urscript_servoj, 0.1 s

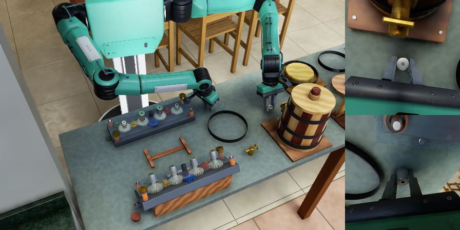R joints 80 -16 -95 75 -89 69 -31, 423 306 23, -16 27 -95, -86 -51 0, 24. L joints 82 91 -98 109 75 -59 33, 493 570 22, 30 5 -95, 18 -98 1, 24. Torso joints 587. Base. Camera 1423 -75 1092, -67 14 -73, 21 98 -1
servoj([1.3952, -0.2769, -1.6666, 1.3052, -1.5572, 1.2021, -0.5418]) # right
rq_move(199) # right
servoj([1.4247, 1.5870, -1.7060, 1.8981, 1.3070, -1.0314, 0.5777]) # left
rq_move(199) # left
set_torso([0.587])
set_base([0.000, 0.000, 0.0000])

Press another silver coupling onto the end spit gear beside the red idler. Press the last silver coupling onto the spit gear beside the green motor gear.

servoj([1.4246, -0.2745, -1.6419, 1.3210, -1.5391, 1.2249, -0.5297]) # right
rq_move(255) # right
servoj([1.4381, 1.6000, -1.6811, 1.9289, 1.3181, -1.0605, 0.5692]) # left
rq_move(255) # left
set_base([0.000, 0.000, -0.0004])
